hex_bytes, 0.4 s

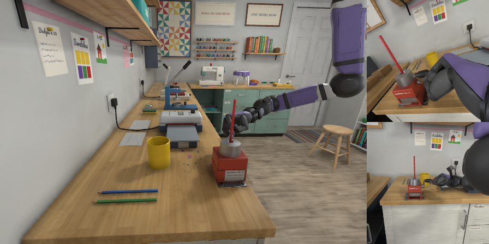R 181 249 592, -26 47 -84, -96 -18 20, 0, tips 22 45 80, 18 48 119, 6 37 87, -9 31 78, -20 32 71. Base. Camera 353, 0 33 95, 100 -1 0

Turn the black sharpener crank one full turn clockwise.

852A048637E97D07F2FFF800800800800810801800800800800800800800800800800800800
